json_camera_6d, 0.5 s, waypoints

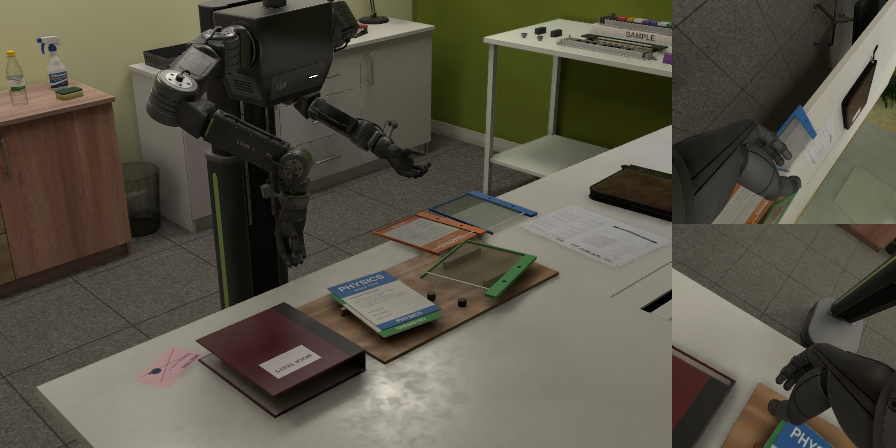R -89 76 1825, 27 93 -23, -42 33 84, 20, tips 12 23 104, 18 55 106, 3 56 105, -11 56 102, -23 58 92. L 244 -177 2374, 64 0 -77, -42 -84 -35, 22, tips 13 -22 105, 17 -56 106, 3 -57 105, -10 -57 102, -23 -59 92. Base. Camera 920, -3 -91 -41
{"right": {"position": [-0.089, 0.076, 1.825], "rotation": [-0.865, 0.128, -0.485, -0.423, 0.333, 0.842], "gripper": 0.020, "thumb": [0.012, 0.023, 0.104], "index": [0.018, 0.055, 0.106], "middle": [0.003, 0.056, 0.105], "ring": [-0.011, 0.056, 0.102], "little": [-0.023, 0.058, 0.092]}, "left": {"position": [0.244, -0.177, 2.374], "rotation": [0.642, -0.547, 0.537, -0.417, -0.837, -0.353], "gripper": 0.022, "thumb": [0.013, -0.022, 0.105], "index": [0.017, -0.056, 0.106], "middle": [0.003, -0.057, 0.105], "ring": [-0.010, -0.057, 0.102], "little": [-0.023, -0.059, 0.092]}, "base": [0.000, 0.000, 0.000]}

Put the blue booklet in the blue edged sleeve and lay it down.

{"right": {"position": [-0.089, 0.074, 1.825], "rotation": [-0.865, 0.126, -0.486, -0.424, 0.335, 0.842], "gripper": 0.020, "thumb": [0.012, 0.023, 0.104], "index": [0.018, 0.056, 0.105], "middle": [0.003, 0.056, 0.105], "ring": [-0.011, 0.057, 0.102], "little": [-0.023, 0.059, 0.091]}, "left": {"position": [0.244, -0.177, 2.375], "rotation": [0.642, -0.547, 0.537, -0.418, -0.837, -0.353], "gripper": 0.022, "thumb": [0.013, -0.021, 0.105], "index": [0.017, -0.056, 0.106], "middle": [0.003, -0.056, 0.105], "ring": [-0.011, -0.057, 0.102], "little": [-0.023, -0.059, 0.092]}, "base": [0.008, 0.099, 0.089]}
